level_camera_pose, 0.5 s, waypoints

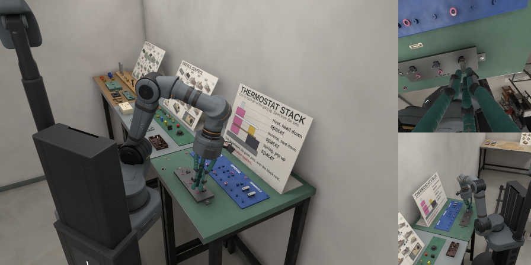R -15 665 821, -24 96 -13, 84 14 -52, 14. Base. Camera 713, -1 48 88, 100 1 0
R496666455476596487584514448014 B500500500

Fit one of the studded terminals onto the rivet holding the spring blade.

R496667455476596487584514448000
